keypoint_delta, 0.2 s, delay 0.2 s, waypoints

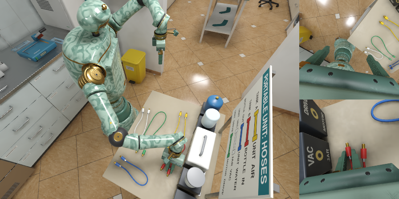R 76 882 151, -18 85 -50, -91 5 42, 15. L 42 562 729, 0 100 0, -1 0 -100, 110. Base. Camera 898, -3 81 58, 100 4 0

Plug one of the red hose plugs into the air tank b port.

R500449504488500506514499494 L494500508 B500500500
